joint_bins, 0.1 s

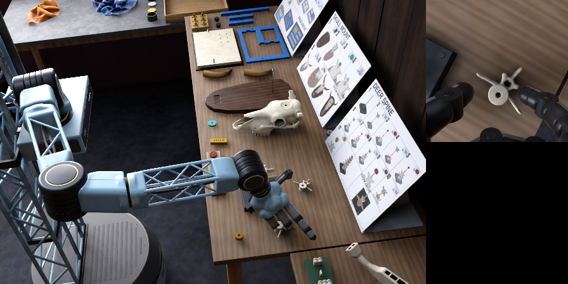R joints 78 87 85 86 99 -64 -107, 759 -422 913, 34 14 -93, 39 -92 0, 51, tips 0 -39 176, 30 125 157, 0 35 178, -30 -25 119. Torso joints 553. Base. Camera 535 -1292 2041, 4 74 -67, 99 -12 -8

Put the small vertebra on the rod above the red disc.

128 128 128 128 128 128 128 71 128 128 128 128 128 128 128 128 128 128 128 128 128 128 128 128
